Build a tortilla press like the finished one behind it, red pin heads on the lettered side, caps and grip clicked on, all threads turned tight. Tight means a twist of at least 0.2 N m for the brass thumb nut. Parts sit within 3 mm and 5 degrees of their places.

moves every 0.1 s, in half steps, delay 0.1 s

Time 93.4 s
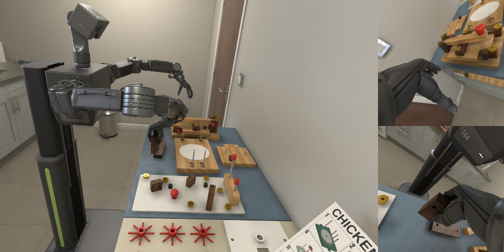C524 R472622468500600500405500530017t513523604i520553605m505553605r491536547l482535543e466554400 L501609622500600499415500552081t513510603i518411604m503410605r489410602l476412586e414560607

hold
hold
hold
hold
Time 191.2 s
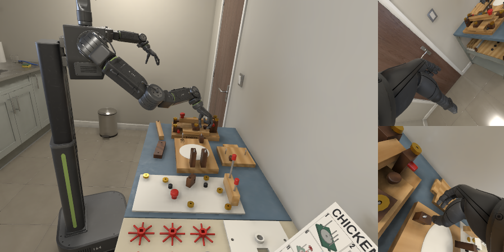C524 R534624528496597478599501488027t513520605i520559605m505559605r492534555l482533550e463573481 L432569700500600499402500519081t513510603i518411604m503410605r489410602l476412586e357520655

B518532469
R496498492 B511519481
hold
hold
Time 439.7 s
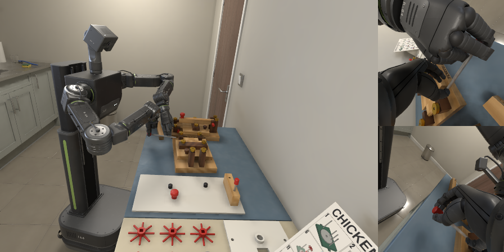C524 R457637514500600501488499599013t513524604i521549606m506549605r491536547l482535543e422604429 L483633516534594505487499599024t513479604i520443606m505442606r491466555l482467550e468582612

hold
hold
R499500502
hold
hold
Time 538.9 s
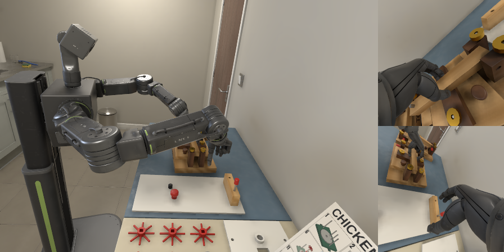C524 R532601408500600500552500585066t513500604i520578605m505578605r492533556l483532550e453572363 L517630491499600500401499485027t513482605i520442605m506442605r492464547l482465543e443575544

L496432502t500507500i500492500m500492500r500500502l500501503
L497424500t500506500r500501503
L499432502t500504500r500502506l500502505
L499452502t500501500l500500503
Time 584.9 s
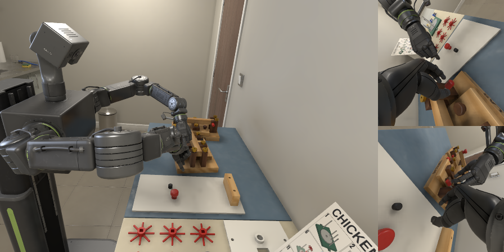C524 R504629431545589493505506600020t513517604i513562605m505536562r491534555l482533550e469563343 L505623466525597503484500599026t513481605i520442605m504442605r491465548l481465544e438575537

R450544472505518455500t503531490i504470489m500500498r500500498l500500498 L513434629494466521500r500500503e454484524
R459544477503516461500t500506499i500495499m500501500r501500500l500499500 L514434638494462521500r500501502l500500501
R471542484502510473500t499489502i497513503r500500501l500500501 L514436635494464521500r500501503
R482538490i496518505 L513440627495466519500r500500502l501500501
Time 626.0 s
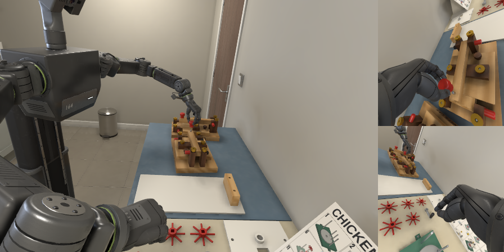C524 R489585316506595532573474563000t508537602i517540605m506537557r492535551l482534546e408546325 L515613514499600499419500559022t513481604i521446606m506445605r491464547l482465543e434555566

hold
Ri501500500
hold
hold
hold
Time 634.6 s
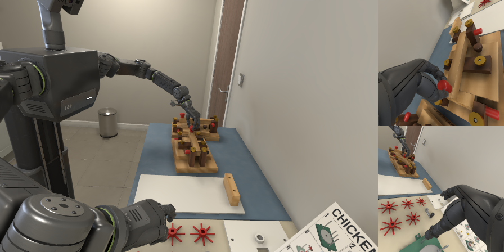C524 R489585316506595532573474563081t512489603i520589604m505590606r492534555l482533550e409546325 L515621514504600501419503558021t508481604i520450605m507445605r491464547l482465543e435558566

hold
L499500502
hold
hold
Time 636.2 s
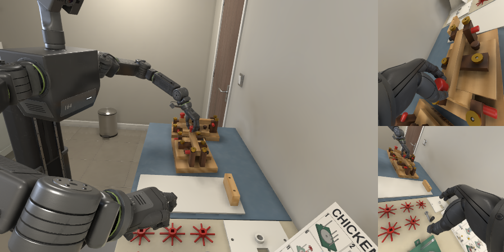C524 R489584324508595531572473563070t512499604i520581605m505584605r492534555l482533550e404545323 L515625514503600501419501559023t507481604i519448605m508443605r491464547l482465543e435559566

R508470667495498483500t500506500i500495500m500495500e465486489 Lt501504500i500495500m500496500
R506480670495496483500t500506500i500495500m500495500e483484496 Lt503506500i500486500m499492500r500500503l501502502
R509488673495496483500t500506500i500495500m500495500 L497506503500498500500t503503500i500484500m499494500r500502505l500502505
R512494672495496483500t500506500i500495500m500495500 Lt503501500i500485500m499497500r500503504l500501503
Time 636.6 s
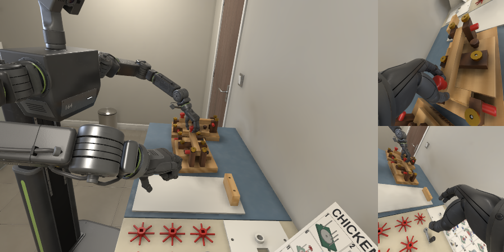C524 R492579351516595527569470565056t512507604i520574605m505577605r492534555l482533550e397543321 L515626515502600501419501559033t509486604i519443604m507438605r492464549l482466544e435559566

R512496672495498483500t500505500i500495500m500495500 L500504500500500500500i500488500m498499500r500501504l500500502
R509498673495498483500t500504500i500495500m500495500e546478517 Lt502499501m498499501r500501504l500500501
R509498673495498483500t500504500i500495500m500495500e565466528 Li501494501r500500503
R509498673495496483500t500504500i500495500m500495500e576442539 Lm499499501l500500501
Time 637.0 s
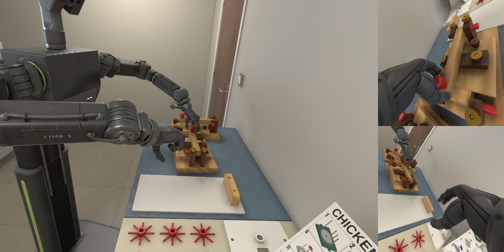C524 R494579378524594524566466567044t512513604i520568605m505571605r492534555l482533550e401541322 L515626515503600501419502559039t512486604i519432604m505436605r492466554l482467547e435559566

R512498672495496483500i500495500m500495500e591424556 Li501497501m500501500r500500501l501500501
R509500673495496483500t500503500i500495500m500495500e599436568 Li501498501l501500501
R507504671494496485500t500503500i500495500m500495500e602484568 L498500499i501499501l500500501
R507524666497496485500t500503500i500495500m500495500 L498482499i500500501m501500500l500500502
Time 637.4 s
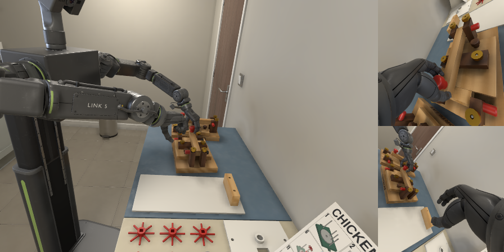C524 R497579406531593521562463570034t512517604i520562605m505564605r492534555l482533550e415530330 L515626515503600501419502559038t513485605i520432605m505436605r492466555l482467548e435559566

R508548654497496485500t500503500i500495500m500495500 L499462489502498501500i500500501
R509584631499498486500t500503500i500495500m500495500 L501450452502488501500i500502501
R507612609500500487500t500503500i500495500m500495500 L501450408500480503500i500504500
R505634589500500490500t500504500i500495500m500495500 L501462369499472502500
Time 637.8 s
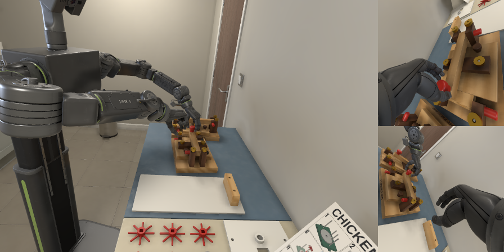C524 R499588431537591519557461573024t512520604i520555605m505558605r492534555l482533550e431540340 L515621512502600501417501556038t513485605i520433606m506436605r492466556l482467550e435558566

R504646578500500490500t500504500i500495500m500495500e532646568 L505470349499468502500i500502499
R505652573499500492500t500504500i500494500m500495500 L507478340499464502500
R503652575498500490500t500504500i500494500m500495500 L508480339497464503500
R501648571496500492500t500504500i500494500m500495500 L506480345497464503500e592544397
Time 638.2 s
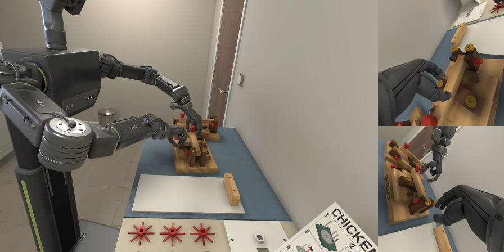C524 R501611444541589519555459573013t512524604i520549606m505552605r492534555l482533550e438563351 L516616488500600501409499541036t513485605i520436605m506436605r492466556l482467550e445564558

R501642565496500492500t500504500i500494500m500495500 L504486356499468502500
R499626548t500504500m500495500 L501504385499474502500
R499606533t500504500m500495500 L500526415500482500500
R497578516t500504500m500495500 L498536452500490500500
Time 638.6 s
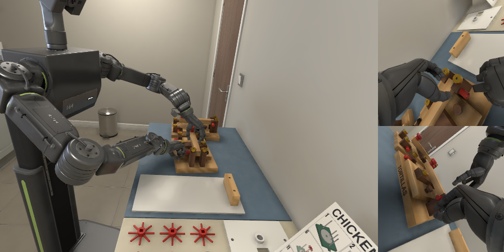C524 R502634454544588518553458574003t513529604i520543606m505546605r492534555l482533550e437583363 L517615466498600500403498524036t513485605i520436605m506436605r492466556l482467550e459571541

R496554507t500505500 L498534477
R496530502t500505500 L496522492
Rt500505500 L497510497
Rt500504499i499497499m500498499
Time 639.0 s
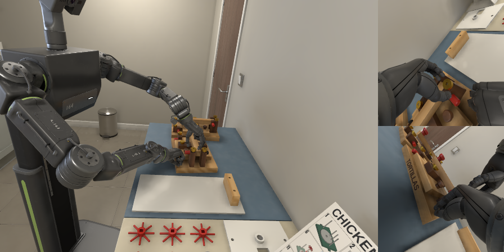C524 R501643456545588518553458574000t513534605i520542606m505542606r492534555l482533550e434591368 L517620461498600500402498521036t513485605i520436605m506436605r492466556l482467550e461575535

Rt501508497i499495498m500496498r500500498l500500499
Rt500503499i500498499m500498499l500500498
Rt500503499m500498499
Rt500504499i499498500r500501498l501500498
R498498499
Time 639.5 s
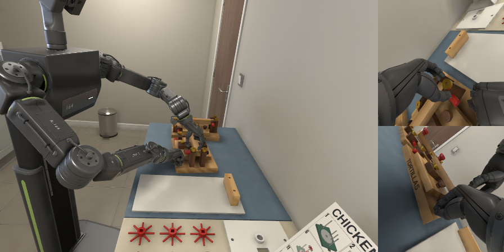C524 R501643456545588518553458574000t513535605i520542605m505542605r492534554l482533548e434592369 L517621461498600500402498521036t513485605i520436605m506436605r492466556l482467550e461576535

R499500494r500501498
Rt500502499r500500499
Rm500499499r500500501
Rt501503499l500500501
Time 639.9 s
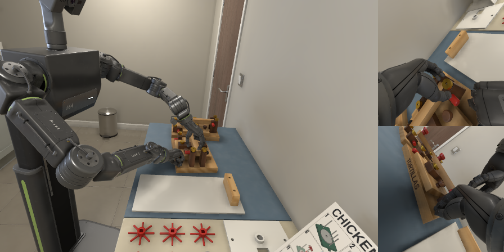C524 R502643456545588518553458574000t512534605i520541605m505542605r492535552l483533547e434592368 L517621461498600500402498521036t513485605i520436605m506436605r492466556l482467550e461576535

Rt501505498m500498499
Rr500500499l500501500
hold
R498498499l500500499 L498490499
R498498499501502498500l500500499 L498474496e508484499
L497468495500498497500e511476499
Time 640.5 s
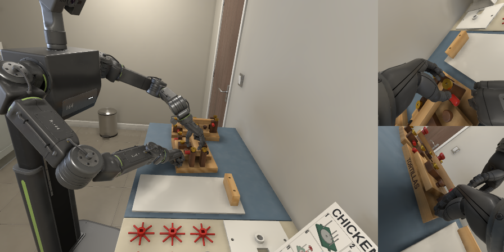C524 R502643455545588518553458574000t512534604i519540605m506541605r492534552l482534547e434592368 L517620461498600500402498521036t513485605i520436605m506436605r492466556l482467550e461576535

R498498499 L498478493e511476499
L498494493500498497500e507486498
Rr499500499 L497508495
L497510497
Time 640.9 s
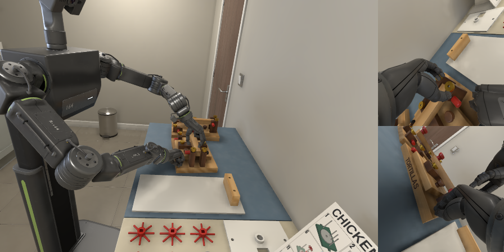C524 R502643455545587518553457573000t512534604i519540605m506541605r492534551l482534546e433592369 L517617460500600500402500520036t513485605i520436605m506436605r492466556l482467550e462572535

hold
L498502499
hold
hold
hold
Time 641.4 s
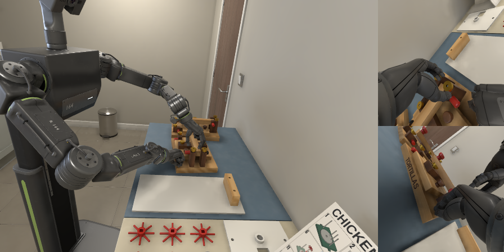C524 R502643455545587518553457573000t512534604i519540605m506541605r491534551l482534546e433592369 L517618460500600500402500520036t513485605i520436605m506436605r492466556l482467550e462572535

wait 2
R497504500
R497510500
R497514500
R498518499t501507498i499498499m499497498
R498520499t502512496i498494498m499493497l500500499
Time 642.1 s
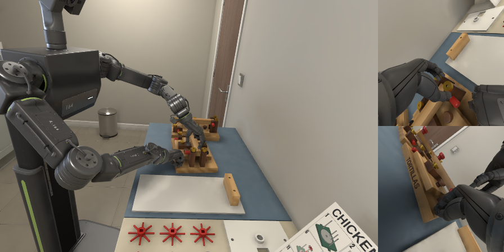C524 R502643455545587518553457573000t511536604i520541605m506542605r491534551l482534546e433593369 L517618460500600500402500520036t513485605i520436605m506436605r492466556l482467550e462572535

R500522500t503515493i498492496m499491495r500501498l500501498
R503522500t504514494
R502524501r500501498l500501498
R500526500i497493497r500501498
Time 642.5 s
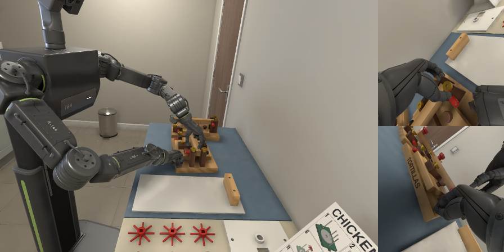C524 R502644455546587519553456573000t512538603i520540605m507543606r491535549l482535545e432594369 L516618460500600500402500520036t513485605i520436605m506436605r492466556l482467550e463572534

hold
hold
Rl500500499
hold
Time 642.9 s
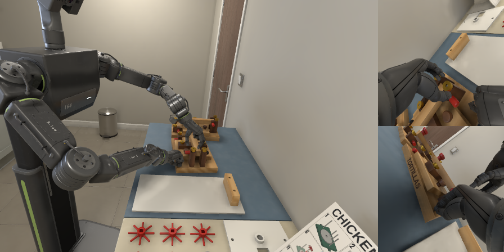C524 R501644455546587519553456573000t512539603i519540605m507543606r491536547l481535543e432594369 L516618460500600500402500520036t513485605i520436605m506436605r492466556l482467550e463573534

hold
R503526500 L505512504
R503528500 L506524505
L506530505
L505526504
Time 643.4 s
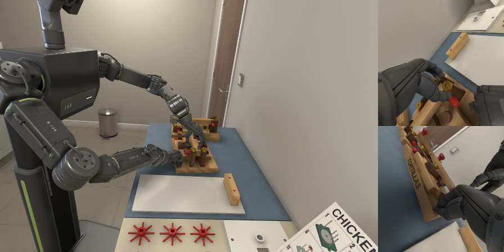C524 R501644455546587519553456573000t512539603i519540605m507543606r491536547l481535543e432594369 L516620460500600500402500520036t513485605i520436605m506436605r492466556l482467550e462573534

L503518503
hold
hold
hold
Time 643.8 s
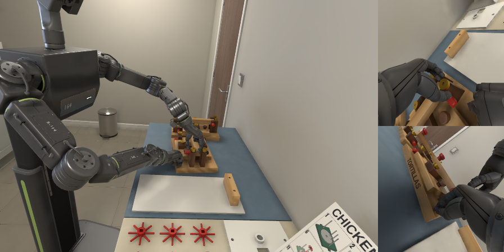C524 R501644455546587519553456573000t512539603i519540605m507543606r491536547l481535543e432594369 L517623460500600500402500520036t513485605i520436605m506436605r492466556l482467550e462575534

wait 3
L506502502
hold
L506502502
hold
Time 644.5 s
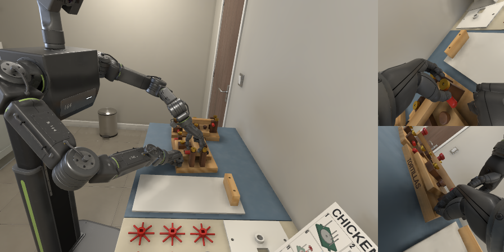C524 R501644455546587519553456573000t512539603i519540605m507543606r491536547l481535543e432594369 L517623460500600500402500520036t513485605i520436605m506437605r492466556l482467550e462575534

hold
Lt500495500i500504500m499504500
L503502503500502500500t500494500i500505500m500505500
Lt500494500i500505500m500505500
L503502503500500500500t500494500i500505500m500505500
Lt500499500i500505500m500505500
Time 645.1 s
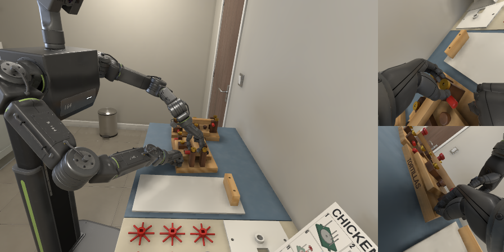C524 R501644455546587519553456573000t512539603i519540605m507543606r491536547l481535543e432594369 L517623460500600500402500521027t513481605i520441605m506442605r492466556l482467550e462575534

L504502501500500500500t500500499i500505500m500505500
Li500505500m500505500
Li500505500m500505500
L502502501t500498500i500501500m500501500
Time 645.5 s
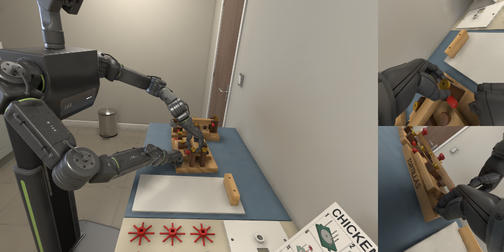C524 R501644455546587519553456573000t512539603i519540605m507543606r491536547l481535543e432594369 L517623461500600500402500521021t513481605i520446606m505448606r492466556l482467550e462575534

Lt502477494i498509497m499509496r500500499l500500499
Lt505460481i497518491m499517489r500500497l500500498
Lt508451469i496525487m498524484l501500498
Lt508454469l501500498
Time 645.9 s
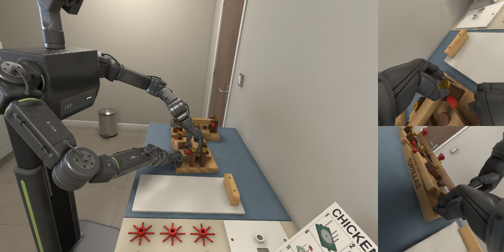C524 R501644455546587519553456573000t512539603i519540605m507543606r491536547l481535543e432594369 L517623461500600500402500521013t511476604i522448605m502454603r492466554l482467549e462575534

Lt511456470i493528485m502516491r500500498l501500498
Li494530484r500500498
Lr500500498l500500498
Lt513457471r500500498l500500498
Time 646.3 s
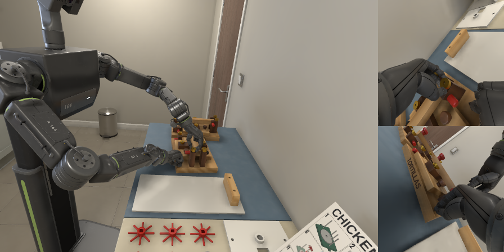C524 R501644455546587519553456573000t511539603i519540605m507543606r491536547l481535543e432594369 L517623461500600500402500521009t508473603i522447605m504455603r492467551l483467547e462575534

hold
L503502500t514457470i493530483r500500498l500499498
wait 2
Lt514457470i493531483r500499499l500499499
L503502500
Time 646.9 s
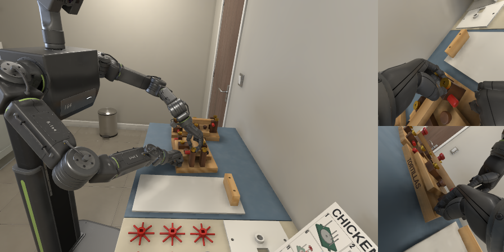C524 R501644455546587519553456573000t511539603i519540605m507543606r491536547l481535543e432594369 L517623461500600500402500521009t509473603i522447605m504456603r492467549l482466544e462575535

hold
Li493532481m500514491r500499499
Rt503512494i499493497m497491495
Lt510465482i495524489m500509495
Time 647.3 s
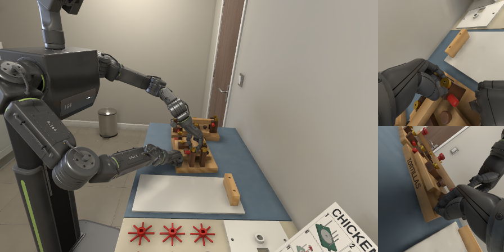C524 R501644455546587519553456573000t511539603i519540605m507543606r491536547l481535543e432594369 L517623462500600500402500521010t511474603i522446605m504457602r492465547l482465543e461575535

Rm498490495 L504500495t503489497i498507498m500503499
Rt503513495 L504500493t499500500i501500500m500499500r500501501
Rm500491495 Lt499500499i501499500m500498500
Lt499500499i501498500m500498500
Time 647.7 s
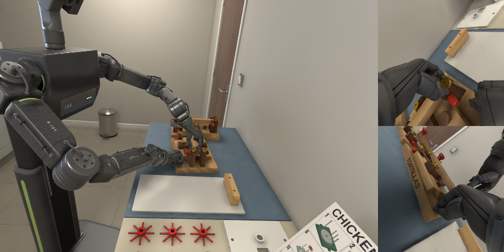C524 R502644455546587519553456572000t512539603i519540605m505542605r491536547l481535543e432594369 L517623461500600500402500521014t510477604i522445606m504456603r492466548l482465543e462574535

Lt500500499i500497500m500498500
R500530500t502512494 Lt502504500i500494500m500491501r500500501l500500501
Rm498492495 Lt503508501i499492500m500483502r500500503l500501503
Rl501500500 Lt504508501i499495499m502481501r500501503l500501502
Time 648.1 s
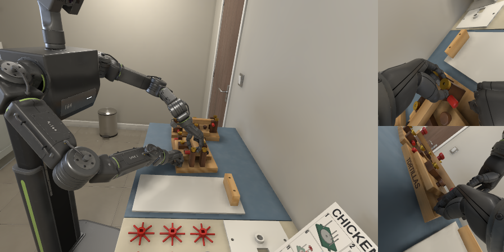C524 R502644455546587519553456572000t512539603i520540605m506542606r491536547l481535543e432594369 L517623461500600500402500521022t510480603i522441606m503449603r492466549l482465544e462575534

Rt502513494m499491495 Lt502504501i499499500m502489501r500500505l500501504
Lt501500501m501495501
Lt500499500i499499500m501496501
Lm501496501r499500502l501501502
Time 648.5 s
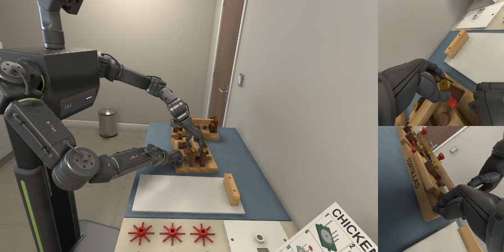C524 R501644455546587519553456572000t513539603i520540605m507542605r491536547l482535543e432594369 L517623460500600500402500521035t513485605i520438606m505438605r492466554l482467548e462575534

hold
L503504500m501495501r500500501l500500501
Ll500500501
hold
Lm500496501
hold
Lt500497500i500503500m500501501
Lt500495500i500505500m500504500
Lm500505500
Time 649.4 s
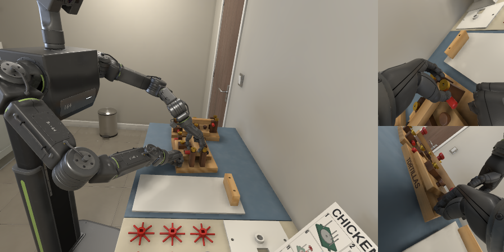C524 R501644455546587519553456572000t513539603i520540605m507542605r491536547l482535543e432594369 L517623460501600500402501521034t513483604i520438605m506436606r492466555l482467550e462575534

Lt500496500i500505500m500506500
Lt500501500i500505500m500505500
Li500505500m500506500
Li500505500m500506500
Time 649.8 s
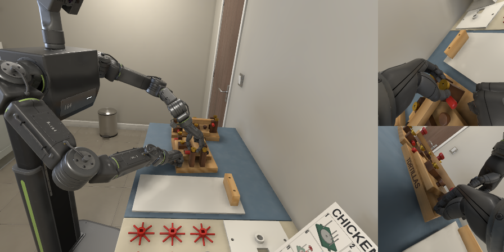C524 R501644455546587519553456572000t513539603i520540605m507542605r491536547l482535543e432594369 L517623460500600500402500521025t513482604i520444605m506443606r492466555l482467550e462575534

Lt500501500i500505500m500506500
Li500505500m500506500
Lt500498500i500501500m500502499
Lt502476493i498510496m499511494r500500499l500500499
Lt505459481i497519490m498519488r500500497l501500498
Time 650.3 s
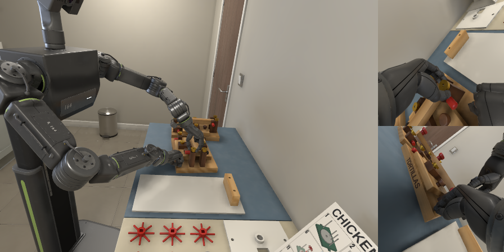C524 R502644455546587520553456572000t513539603i520540605m507542605r491536547l482535543e432594369 L518623460500600500402500521021t513482604i520449606m506449606r492466555l482467550e462575534

L500500503t507452471i496525486m498524484
Rt501508497i498495498m498493497r500501499l500501499 Li494523487l501500498
Rt501498500i500499500m498498499r500501498 Lt505458477i492519491m498523486r500500498l500500498
Rt501502499i499498499m498497498r500500501l500499501 Lt505460479i495520491m499523487r500500498l500500498
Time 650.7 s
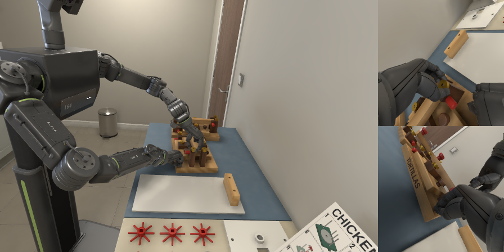C524 R501644455546587520553456572000t512539603i520541605m506542606r491536547l482536542e432594369 L517623460500600500402500521015t513478604i521451604m505449605r492466553l483467548e462575534

Rt502508496i499494498m498493496r500499502 Lt506457475i494523489m499525485r500500498l500500498
Rt502513495i498492497m499491495r500499501 Lt505460479i494521490m499523487r500500498l500500498
Rm500491495 Lt505457476i495522489m499524486
Rr500501499l500501500 Lt502477492i497511495m500512494
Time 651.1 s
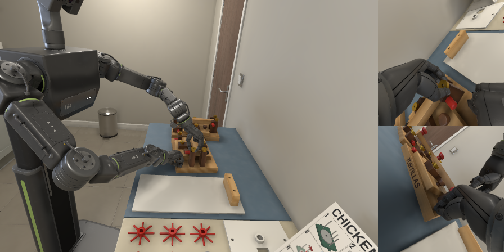C524 R502644455546587520553456572000t512540602i520540605m504541605r492536548l481534543e432594369 L517623460500600500402500521015t514478604i521451605m505450605r492467550l482467545e462575534

Rt502510495i497494497m500493495 Lt500499500i500499500m499500500r500500501l500500501
Rt501506497i498496498m499495497 Lt500501500m499499500
Rt501508497i498495498m498494497r500499501l501500501 Lt500501500i500499500m499499500
Rt502512495i498493497m498492496r500499500l501500500 Lt500501499i500499499m500498499
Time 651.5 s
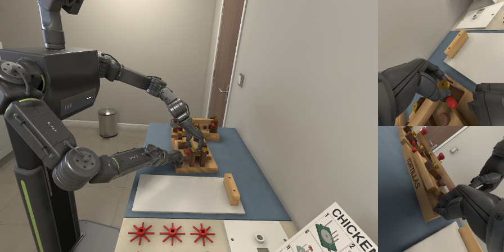C524 R502644455546587519553456572000t512540602i519539605m506542605r492536547l481535543e432594369 L517623460500600500402500521020t514481604i521449606m504447606r492467551l482467546e462575534

Rm499492495 Lt500502499i500497499m500497499
Rr500501499 Lt499506500i500489500m500491500r500500502l500500501
Ri498494497m500493496 Li499489500m501492500
Rt501508497i498496498m498495497 Lt499502501i499493501l500500501
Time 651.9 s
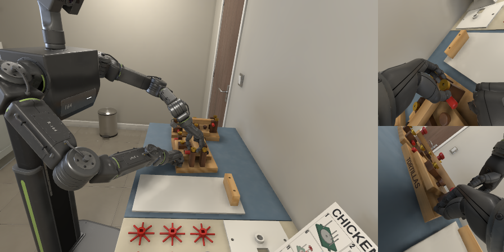C524 R502644455546587519553456572000t513540603i520539604m506541605r492536547l482535543e432594369 L517623460500600500402500521031t513485604i521441605m504442605r492467552l482467546e462575534

Rm499494497r500500501 Lt500498500m501497500r500500502l500500501
Rt503511495i498494497m500493496 Lt500499500i499499500m501495500l500500501
Rt503511495 Ll500500501
Rt502510495i498495497r500500499 L503502503m500495500r499500502l500500503
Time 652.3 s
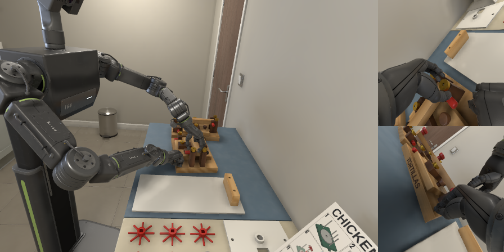C524 R502644455546587519553456572000t512540603i519539604m504540605r492536548l482535543e432594370 L517623460500600500402500521035t513485604i520437605m505439605r492467554l482467548e462575534

hold
Rt503511494i498494497 Lm500495501
Rt503512495
hold
R501530498 Lm500495501
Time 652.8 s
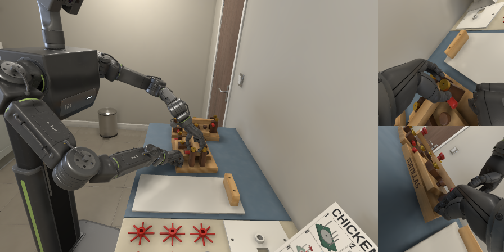C524 R502644455546587519553456572000t512540602i519539604m503540604r492536547l482535543e432594370 L517623460500600500402500521036t513485604i520436605m506437605r491467556l482467550e462575534

Lm499495501
Rt502507497i499496498m501495497r499501499l500500499 Lt500499500m499496501
Rt501498500i501501500m501500500r499501498 Lt500495500i500505500m500504500
Rt500497500r500499501l500500501
R500530500t501501499i500499500m500498499r500498503l500499502 Lt500496500i500505500m500505500
Rt502508496i499496498m500494497 Lt500496500i500505500m500505500
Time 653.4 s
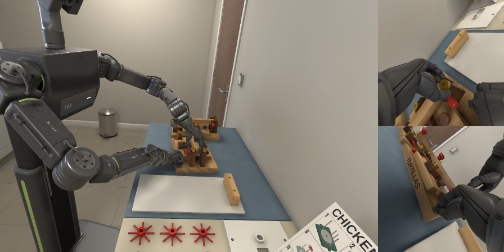C524 R502644455546587520553456572000t512539602i520539604m504541605r491536547l482535543e432594370 L517623460500600500402500521029t513482604i520441605m506440605r491467556l482467550e462575534

Rt502512495i498494498m500493496r500500501 Lt500501500i500505500m500505500
Rt502512495m500493496r500501499l501500499 Li500505500m500505500
Ri497493497 Li500505500m500505500
Rr500501498l500501499 Li500505500m500505500
